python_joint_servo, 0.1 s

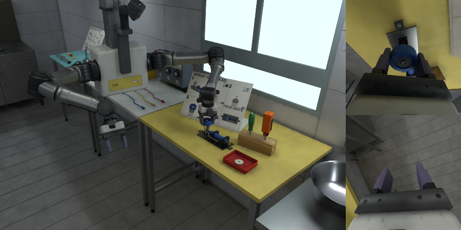R joints 107 44 -116 100 -111 57 66, 631 -247 199, 54 -1 -84, -2 -100 0, 58. L joints 103 59 -122 110 -91 68 -146, 475 335 93, 0 0 -100, 27 96 0, 56. Torso joints 348. Base. Camera 1653 -526 884, -78 42 -46, 48 88 -1
right.servo_j([1.867, 0.768, -2.025, 1.750, -1.938, 1.002, 1.157])
right.gripper.move(0.058)
left.servo_j([1.794, 1.033, -2.128, 1.917, -1.587, 1.189, -2.555])
left.gripper.move(0.056)
torso.move(0.348)
base.move(0.000, 0.000, 0.000)

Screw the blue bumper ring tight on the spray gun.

left.servo_j([1.791, 1.035, -2.123, 1.917, -1.588, 1.191, -2.654])
left.gripper.move(0.078)
